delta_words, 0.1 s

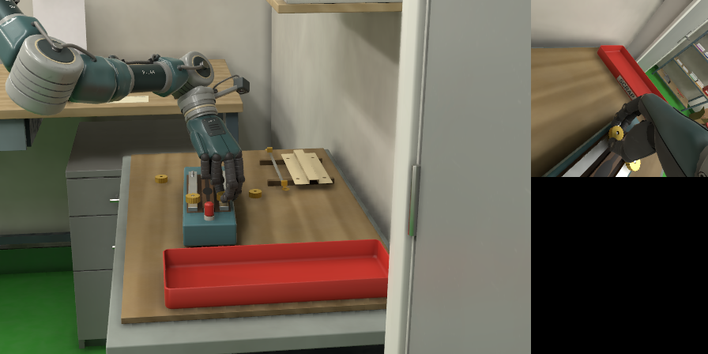R -72 541 1498, 0 100 0, 52 0 -85, 17, tips 16 29 124, 24 60 125, 6 62 125, -10 40 60, -21 40 54. Base. Camera 623, 0 32 95, 100 0 0

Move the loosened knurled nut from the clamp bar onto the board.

R near 1 ccw 29 close 15t500517495i498492497m500493497r500501498l500500499 B500500500
